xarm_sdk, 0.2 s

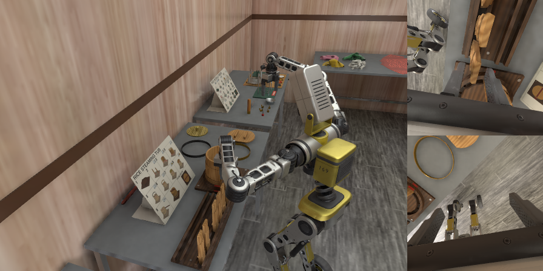R 516 -232 402, 0 0 -100, 0 -100 0, 110. L 291 359 173, 0 1 -100, 86 50 0, 34. Base. Camera -597 1200 1117, 68 -54 -50, -64 -77 -4
right.set_servo_cartesian([516.0, -232.0, 402.1, -180.0, 0.0, 0.0])
right.set_gripper_position(850)
left.set_servo_cartesian([290.6, 359.1, 172.7, -179.9, -0.4, 120.2])
left.set_gripper_position(263)
base.move(0.0, 0.0, 0.0)

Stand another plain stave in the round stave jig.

right.set_servo_cartesian([516.0, -232.0, 402.0, -180.0, 0.0, 0.0])
left.set_servo_cartesian([290.2, 358.8, 152.1, -180.0, -0.3, 120.1])
